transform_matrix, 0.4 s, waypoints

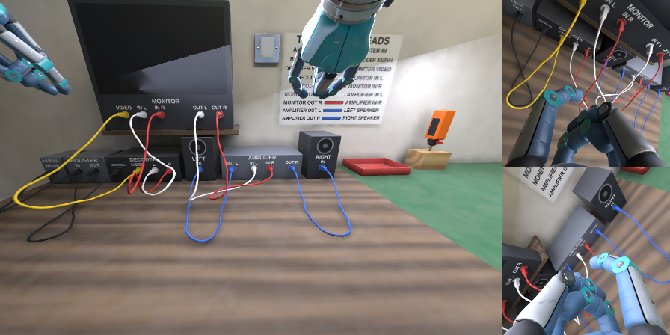R 493 -110 1082, 79 -7 -60, -60 11 -80, 0, tips 0 18 96, 15 0 123, 0 -16 67, -15 0 123. L 468 320 1088, 63 -20 -75, 71 -23 66, 0, tips 0 -18 96, 15 0 123, 0 16 68, -15 0 123. Base. Head 0 20. Camera 170 0 1060, 94 0 -35, 0 -100 0
right matrix: -0.116 -0.596 0.795 0.493 -0.992 0.105 -0.065 -0.110 -0.045 -0.796 -0.604 1.082; gripper: 0.000; thumb: 0.000 0.018 0.096; index: 0.015 0.000 0.123; middle: 0.000 -0.016 0.067; ring: -0.015 0.000 0.123
left matrix: 0.303 0.713 0.632 0.468 0.953 -0.230 -0.197 0.320 0.005 0.662 -0.750 1.088; gripper: 0.000; thumb: 0.000 -0.018 0.096; index: 0.015 0.000 0.123; middle: 0.000 0.016 0.068; ring: -0.015 0.000 0.123
base: 0.000 0.000 0.000
head: 0.002 0.352

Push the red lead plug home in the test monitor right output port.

right matrix: -0.141 -0.587 0.797 0.479 -0.990 0.079 -0.117 -0.129 0.006 -0.806 -0.592 1.084; thumb: 0.000 0.024 0.085; index: 0.016 0.000 0.122; middle: 0.000 -0.017 0.078; ring: -0.015 0.000 0.122
left thumb: 0.000 -0.023 0.085; middle: 0.000 0.017 0.077
